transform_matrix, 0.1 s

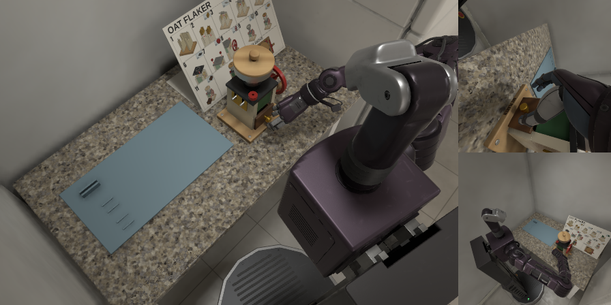R 409 -176 89, 49 12 -86, -25 97 0, 62, tips 13 3 105, 20 77 106, 5 77 106, -8 34 56, -18 33 50. Base. Camera -59 289 1001, 42 -26 -87, -52 -85 0
matrix: -0.835 -0.251 0.490 0.409 -0.219 0.968 0.123 -0.176 -0.505 -0.004 -0.863 0.089; gripper: 0.062; thumb: 0.013 0.003 0.105; index: 0.020 0.077 0.106; middle: 0.005 0.077 0.106; ring: -0.008 0.034 0.056; little: -0.018 0.033 0.050
base: 0.000 0.000 0.000

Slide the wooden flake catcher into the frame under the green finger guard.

matrix: -0.836 -0.252 0.488 0.389 -0.219 0.968 0.125 -0.181 -0.503 -0.002 -0.864 0.119; gripper: 0.081; thumb: 0.013 -0.010 0.104; index: 0.020 0.088 0.106; middle: 0.005 0.090 0.106
